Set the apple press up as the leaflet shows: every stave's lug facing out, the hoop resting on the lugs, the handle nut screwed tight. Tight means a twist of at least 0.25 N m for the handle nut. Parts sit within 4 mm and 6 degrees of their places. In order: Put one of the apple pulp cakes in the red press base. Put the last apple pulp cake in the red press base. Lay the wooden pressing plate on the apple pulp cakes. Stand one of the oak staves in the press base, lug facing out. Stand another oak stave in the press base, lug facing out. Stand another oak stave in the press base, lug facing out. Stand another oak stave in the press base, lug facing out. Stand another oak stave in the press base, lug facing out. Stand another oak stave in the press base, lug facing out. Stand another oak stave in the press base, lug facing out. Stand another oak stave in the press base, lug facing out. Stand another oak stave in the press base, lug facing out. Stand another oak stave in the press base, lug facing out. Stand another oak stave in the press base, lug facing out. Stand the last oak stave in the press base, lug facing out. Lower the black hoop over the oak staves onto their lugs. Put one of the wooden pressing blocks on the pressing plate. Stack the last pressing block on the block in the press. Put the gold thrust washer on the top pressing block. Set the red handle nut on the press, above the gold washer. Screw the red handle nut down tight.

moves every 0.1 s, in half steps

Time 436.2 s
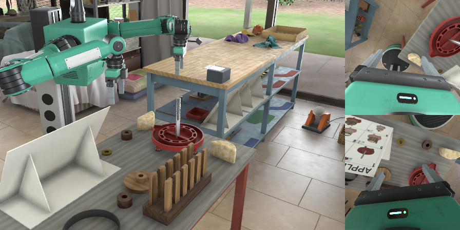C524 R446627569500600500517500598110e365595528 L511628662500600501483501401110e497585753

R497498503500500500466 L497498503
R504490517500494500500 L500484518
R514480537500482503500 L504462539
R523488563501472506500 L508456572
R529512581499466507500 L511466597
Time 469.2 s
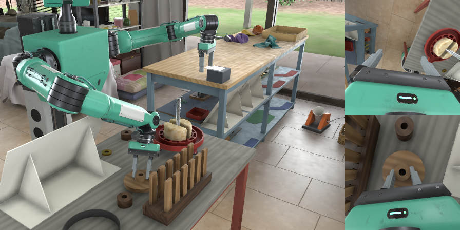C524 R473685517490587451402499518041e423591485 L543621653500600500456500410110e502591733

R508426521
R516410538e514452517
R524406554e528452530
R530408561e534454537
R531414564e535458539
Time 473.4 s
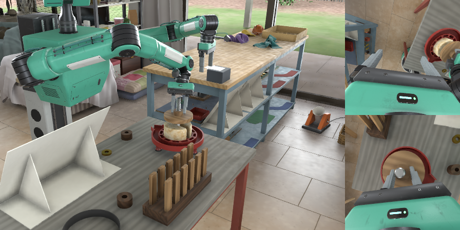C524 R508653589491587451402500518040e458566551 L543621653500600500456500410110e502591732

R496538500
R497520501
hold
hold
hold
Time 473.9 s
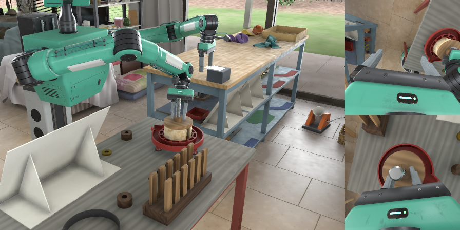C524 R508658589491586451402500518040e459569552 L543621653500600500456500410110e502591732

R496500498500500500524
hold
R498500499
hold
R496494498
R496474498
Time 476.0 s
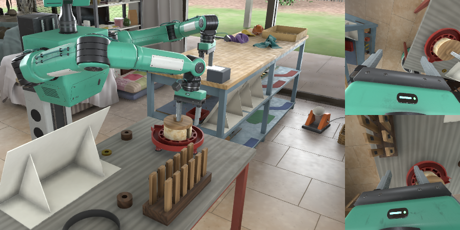C524 R516641545494599489412499548064e438567506 L543621653500600500456500410110e502591733

R512526418516514489500
R509516430513512490500
R505508454507508494500
R501502477
R501498492
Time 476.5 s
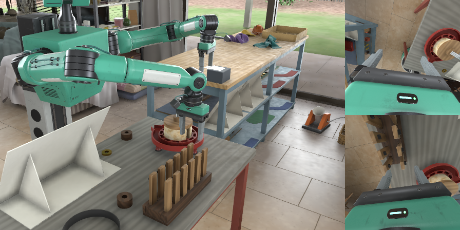C524 R519647527500600500417500556064e432573497 L543621653500600500456500410110e502591733

R500498496
hold
hold
hold
R495524502500498500468
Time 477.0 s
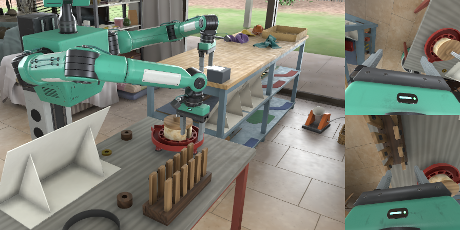C524 R519647527500600500417500556064e432573497 L543621653500600500456500410110e502591733

R492548503
R492556503500498500500e510524502
R496542498
R497526501
R496512500
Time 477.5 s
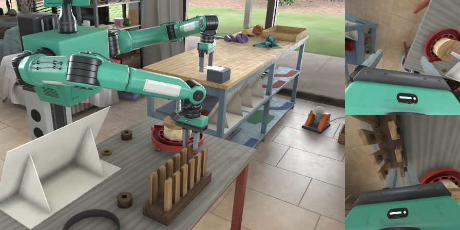C524 R519658527500600500417500555032e434577497 L543621653500600500456500410110e502591733

hold
hold
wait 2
R498498499501500498468
hold
hold
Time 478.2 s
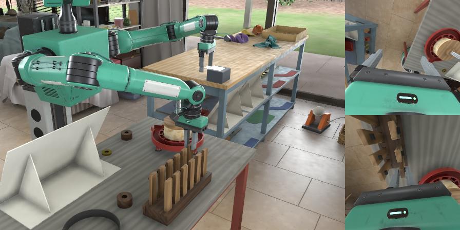C524 R519659527500600500417500555011e434577497 L543621653500600500457500410110e502591733

hold
R498494499
R498474499
R498454499500498500500
R496442500500490500500
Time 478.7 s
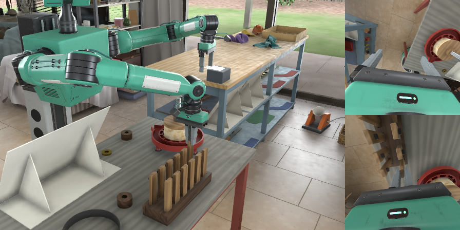C524 R519653527500600500416500554011e433575497 L543621653500600500456500410110e502591733

R495444502500480500500
R495452507500472500500
R494458513500464500500
R492462518500460500500
R490464522500460500500
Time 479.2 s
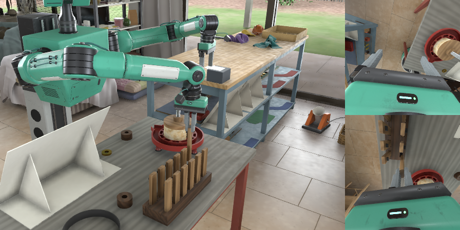C524 R518641530501600500404501527011e431570497 L543621653500600500457500410110e502591733

R490466524500462500500
R489468526500462500500
R490470528502460501500
R490470528502460501500
R487470529500460500500
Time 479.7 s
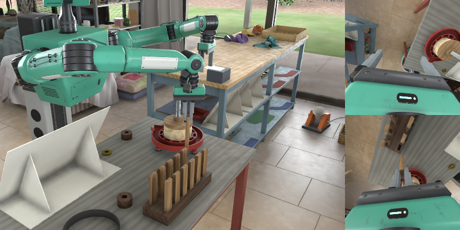C524 R516633538500600500400500491011e431568498 L543621653500600500456500410110e502591733

R486472531500460500500
R486474531500462500500
R488476532500462500500
R488476532500460500500
R487476534500460500500
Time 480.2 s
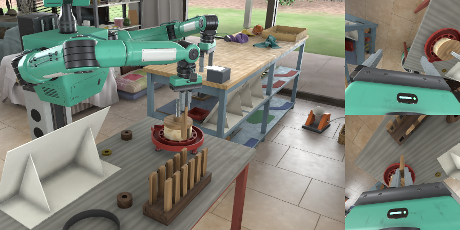C524 R513627546500600500410500456011e432566499 L543621653500600500456500410110e502591733

R487476536500460500500e506490511
R487478536500462500500e507488514
R485480535500462500500
R486482533502460501500
R487482536502460501500
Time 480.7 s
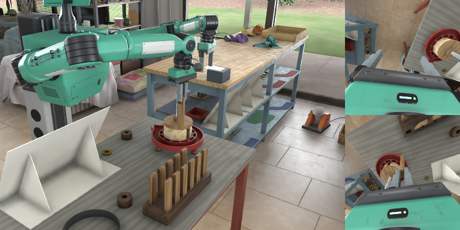C524 R510622556500600500432500427011e433563502 L543621653500600500456500410110e502591733

R486484537500460500500
R486488537501460498500
R486490537501460498500
R484496537500462500500
R486500537500462500500
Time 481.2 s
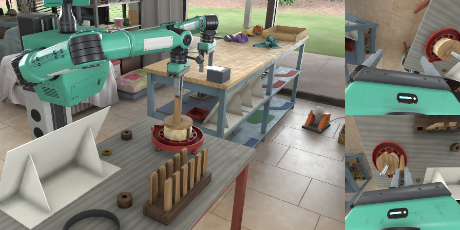C524 R507620566500600500462500408011e435563505 L543621653500600500456500410110e502591733

R487512534502460501500
R489528526502462501500
R492556514500474500500
R495580502500486500500
R496584498
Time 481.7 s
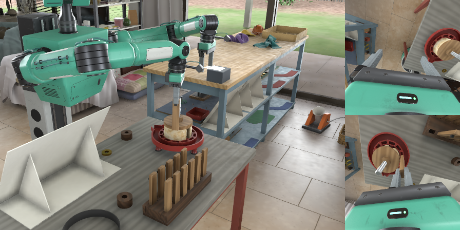C524 R505631570500600500485500401011e439570505 L543621653500600500456500410110e502591733

R496572498501498498500
R497544501
R496522498
R496508498
hold
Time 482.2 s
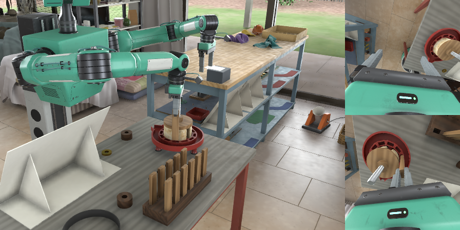C524 R505643570500600501486501401011e440575504 L543621653500600500456500410110e502591733

hold
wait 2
R500502504
R501508507498498499500
R500512504
R497512501
